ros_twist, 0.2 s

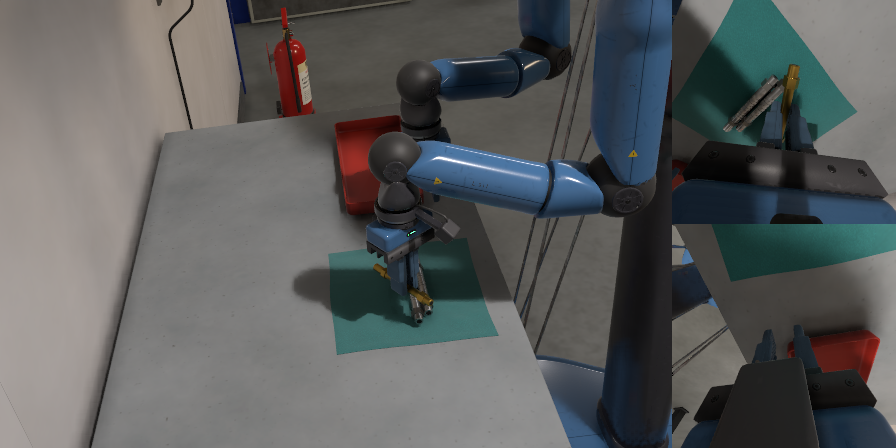R 303 -67 56, 0 0 -100, 100 0 0, 27. L 374 188 64, 0 0 -100, 82 57 0, 12. Base. Camera 452 1141 847, 1 -82 -57, -99 6 -11

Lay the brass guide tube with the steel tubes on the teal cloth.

right_twist: {linear: {x: 0.000, y: 0.000, z: 0.000}, angular: {x: 0.00, y: 0.00, z: 0.00}}
right_gripper: {position: 0.027}
left_twist: {linear: {x: -0.028, y: -0.064, z: -0.007}, angular: {x: -0.03, y: -0.01, z: -0.67}}
left_gripper: {position: 0.000}
cmd_vel: {linear: {x: 0.000, y: 0.000}, angular: {z: 0.00}}
